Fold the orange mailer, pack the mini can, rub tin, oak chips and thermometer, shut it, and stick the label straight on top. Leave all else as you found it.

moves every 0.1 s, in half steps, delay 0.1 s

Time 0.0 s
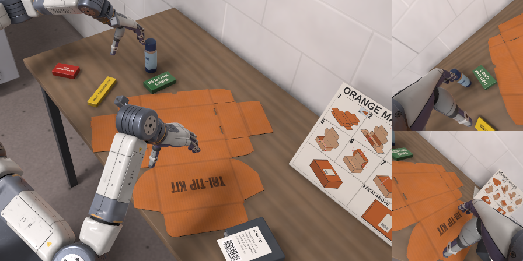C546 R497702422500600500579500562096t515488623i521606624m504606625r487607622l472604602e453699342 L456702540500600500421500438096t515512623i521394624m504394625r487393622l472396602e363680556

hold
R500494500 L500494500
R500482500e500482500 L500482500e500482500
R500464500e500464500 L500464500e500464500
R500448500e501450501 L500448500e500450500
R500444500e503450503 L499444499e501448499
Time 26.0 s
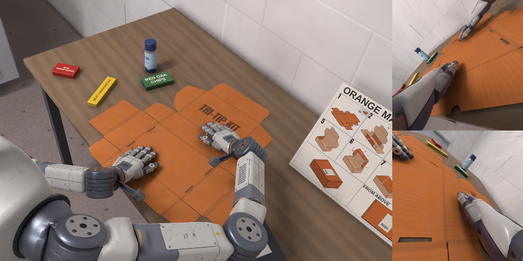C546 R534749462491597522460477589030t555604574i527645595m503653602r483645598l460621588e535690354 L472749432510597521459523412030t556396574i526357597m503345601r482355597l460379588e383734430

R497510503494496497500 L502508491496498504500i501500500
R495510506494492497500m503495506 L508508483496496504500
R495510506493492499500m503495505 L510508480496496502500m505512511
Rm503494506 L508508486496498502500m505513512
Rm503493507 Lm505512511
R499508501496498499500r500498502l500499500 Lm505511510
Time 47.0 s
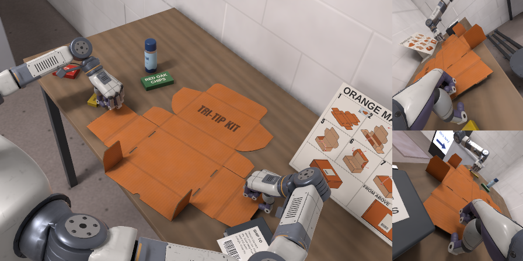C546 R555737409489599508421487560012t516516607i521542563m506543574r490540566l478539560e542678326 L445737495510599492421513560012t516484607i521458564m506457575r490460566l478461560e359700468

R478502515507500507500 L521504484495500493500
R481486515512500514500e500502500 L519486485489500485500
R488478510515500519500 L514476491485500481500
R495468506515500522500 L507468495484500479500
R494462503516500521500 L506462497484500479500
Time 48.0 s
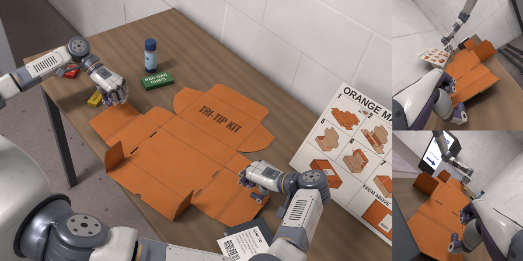C546 R548727415468592524427460556012t516516607i521542563m506543574r490540566l478539560e542679325 L451727489531592476427540556012t516484607i521458564m506457575r490460566l478461560e360703466

R471460522521500527500 L532460477479500473500
R467470527524500530500 L537470472476500470500
R460478531524500530500e488544510 L542480466476500470500
R458492534519500526500e485550513 L548494463479500475500
R455506534512500519500e482554516 L549506464487500482500
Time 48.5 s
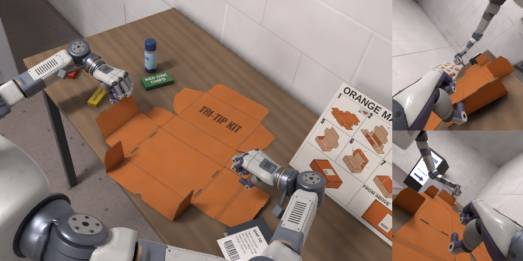C546 R540717421449577539439436546012t516516607i521542563m506543574r490540566l478539560e541685326 L460717483551577461439564547012t516484607i521458564m506457575r490460566l478461560e364709463

R455522534505500507500e482548516 L547522464495500493500
R459536530497500494500e484542515 L544540464504500504500
R470548524488500484500e491522513 L537552469512500516500
R478552518482500475500 L527558479518500525500
R486548512476500470500 L516550488522500529500
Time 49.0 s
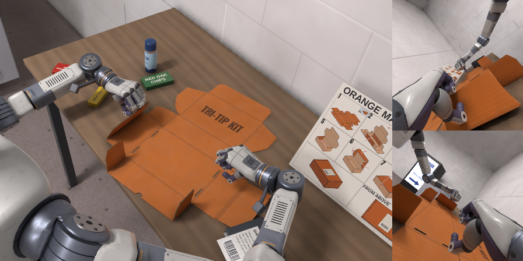C546 R530723429447574541441433545012t516516607i521542563m506543574r490540566l478539560e537695330 L470723475553575460441567546012t515484607i521458564m506456575r490460566l478461559e369713460

R489542509476500467500 L510542493525500531500
R493536505474500466500 L508536494527500533500
R494534503474500466500 L507538495526500534500
R497532503474502466500 L506536497524500533500
R500526503478502471500 L500528500522500529500e509474517
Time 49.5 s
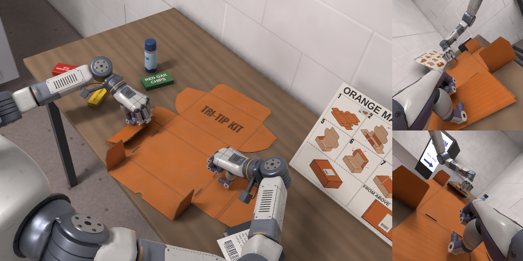C546 R528734430469592523427461556012t516516607i521542563m506543574r490540566l478539560e538691332 L472734473530592477427538557010t516483607i521458564m506457575r490460566l478461559e372708463

R506492497493500490500 L492494506507500510500e493482513
R515454489509500511500 L484458512491498489500
R525426479515500519500e506482473 L475428521485498481500
R534418472511500515500e509472476 L467416527489500485500
R545416468503500506500 L459414536497502494500
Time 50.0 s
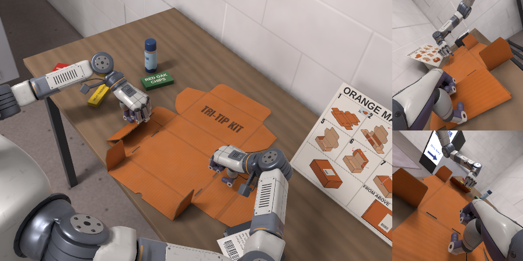C546 R530730429474594520425467558012t516516607i521542563m506543574r490540566l478539560e540688331 L469730476525595480425532557011t516483607i521458564m506457575r490460566l478461559e370705465

R554426474496500496500 L462424544503500503500
R557450509489500485500 L494448557511500515500
R556476549482498475500 L531476567518500525500
R554500577476498470500 L561500570521500530500
R552514583475500469500 L568514571523500532500
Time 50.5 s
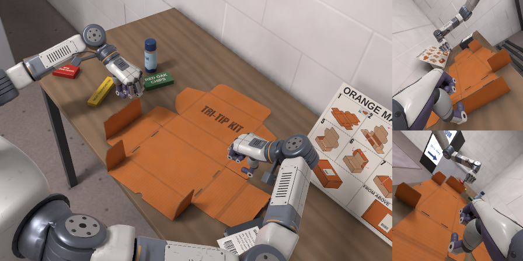C546 R543715427480597516423474559012t516516607i521542563m506543574r490540566l478539560e542681335 L465715487520597485423525559011t516484607i521458564m506457575r490460566l478461559e373694471

R541532570479500473500 L556532557521500527500
R529552554485500478500e482488587 L543552542518500519500
R517582532491500486500 L525582526512500511500
R509596517 L515596514506500505500
R503572506 L504572504503500503500
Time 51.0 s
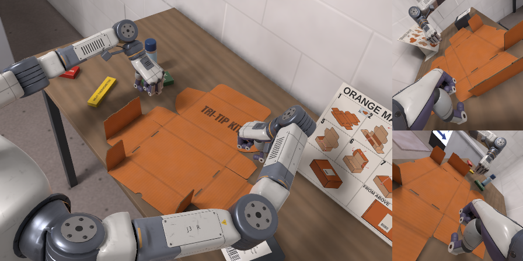C546 R553724442499600501421499561012t516516607i521542563m506543574r490540566l478539560e538677359 L477724500501600499421502561011t516484607i521458564m506457575r490460566l478461559e396683469

hold
R500502500
hold
hold
R509512490499502499500 L511512494
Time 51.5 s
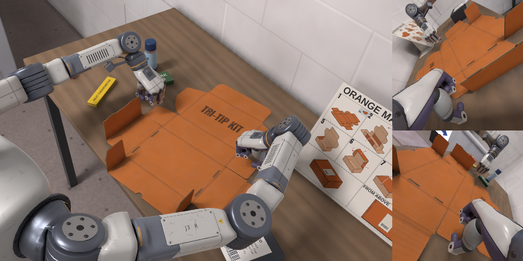C546 R553733443500600500421499561012t516516607i521542563m506543574r490540566l478539560e537681360 L477733501500600500421500561011t516484607i521458564m506457575r490460566l478461559e398685468

R516522480 L521522486500502500500
R516528477500502500500 L523528481
R512528484 L521528484500502500500
R504530493 L511530491
R497530500 L507530495
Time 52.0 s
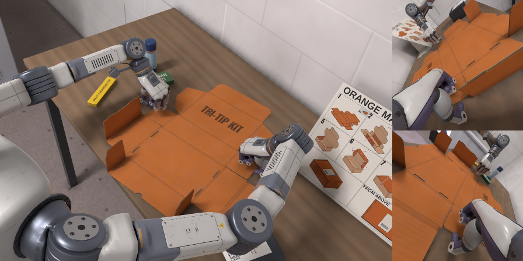C546 R556738439500600500421500562012t516516607i521542563m506543574r490540566l478539560e537683358 L481738498500600500421500562011t516484607i521458564m506457575r490460566l478461559e401687466

R490520507 L508520494
R488508510 L512508490
R485504511 L515506487
R486504512500500503500 L516504488499500499500
R489496509507500510500 L512498490493500490500
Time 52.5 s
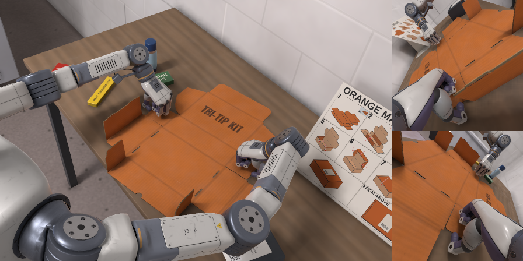C546 R554741440500600500421500562012t516516607i521542563m506543574r490540566l478539560e536685359 L483741496500600500421500562012t516484607i521458564m506457575r490460566l478461559e404687464

R492490509513500518500 L510490493485502484500
R493484507518500522500 L508484494481502477500
R495478506519500526500 L508478494481502474500
R493472505521498527500 L507474493479500473500
R490472505519498526500 L508470491481500474500
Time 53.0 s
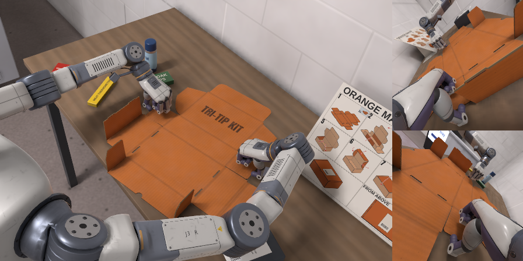C546 R554739441488599510423484562015t517512609i521542563m506543574r490540566l478539560e536687358 L484739496512599490422516561016t517488609i521458564m506457575r490460566l478461559e402689464

R488474508515498519500e499498501 L511472488485500481500
R485474511510500512500 L515472487490502488500
R481470515506498508500 L519470482494502492500e499494504
R477470519505498507500 L525468479495502493500
R471470522 L527468476
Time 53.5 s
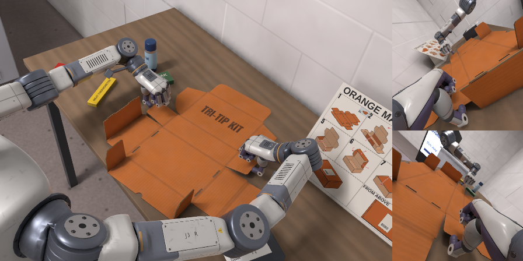C546 R553732442475595520426468559016t516511609i521542563m506543574r490540566l478539560e536686358 L485732495525595481425532558017t517489609i521458564m506457575r490460566l478461559e400689465

R471472522 L530472476
R467476527 L534476472
R463482531 L540482469
R454494539 L549494461
R449510543 L556510457
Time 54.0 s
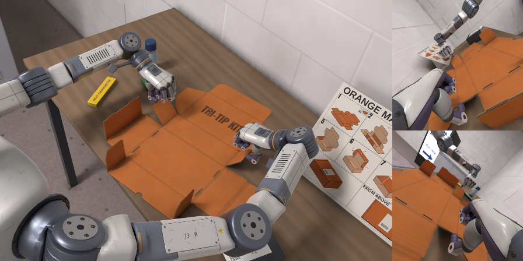C546 R547723446474594521426466559012t516515607i521542563m506543574r490540566l478539560e537684357 L490723491527594480426533559013t516485607i521458564m506457575r490460566l478461559e401687465

R449514543 L558514458
R447516540 L552514458
R446526538 L548526460
R456538536500500497500e487514520 L542538466500500500500
R467546530495500493500e488506516 L534546474505500507500
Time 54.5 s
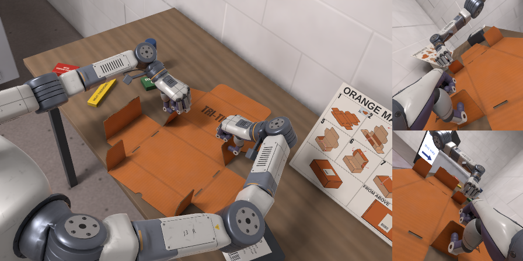C546 R534727456473594521426466558012t516516607i521542563m506543574r490540566l478539560e534688362 L503727480527594479426534559012t516484607i521458564m506457575r490460566l478461559e410688460

R477546519491500489500 L525548482510500512500e533484482
R485542511488500486500 L515542489513500515500e528478488
R492532506491500486500 L508532494510500512500e522480491
R501500499501500499500 L499498501500500500500e495492509
R511464494512500514500 L490464507488500486500e466502523
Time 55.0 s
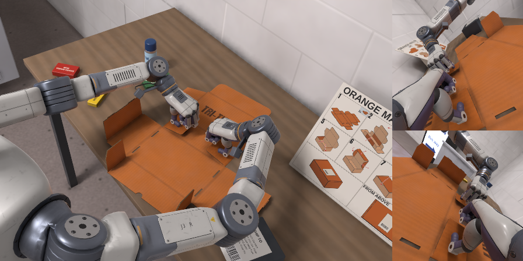C546 R529737460481597514424476560011t516516607i521542563m506543574r490540566l478539560e531689366 L508737476518597486424523561011t516484607i521458564m506457575r490460566l478461559e418685455

R521438484515502519500 L478440518485498481500e448506539
R526430478511500515500 L473430521488500486500
R534426472 L464426527494500492500
R541424470 L462424530
R538422470499500499500 L462422530500500500500
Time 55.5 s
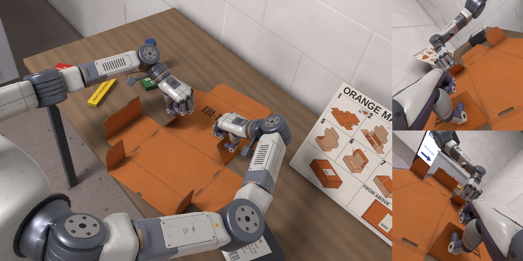C546 R534724457472593522427464558012t516516607i521542563m506543574r490540566l478539560e534687361 L504724480528594478427535558012t516484607i521458564m506457575r490460566l478461559e408684463

R531420475497500497500 L470418524502500504500
R518446484 L482444513
R508476494
L499500501
L501502501
